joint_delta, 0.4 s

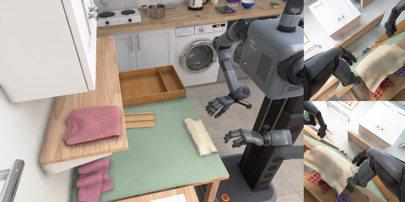R joints 2 58 -97 110 -95 -77 127, 234 -86 859, 68 21 -70, 67 21 71, 49, tips 17 14 124, 27 79 125, 6 80 125, -16 80 121. L joints -44 50 -45 113 -125 -50 142, 231 120 862, 69 -16 -70, -69 15 -71, 49, tips 17 -14 124, 26 -79 125, 6 -80 125, -13 -40 67. Torso joints 738. Base. Camera 681 720 1699, -9 -76 -64, -99 16 -5

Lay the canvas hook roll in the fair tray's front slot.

R501504500505501501500505t500496501i500505500m500503500r500497499 L498501500503502500498501t500500500i500500500m500500500r500500499 B500500500
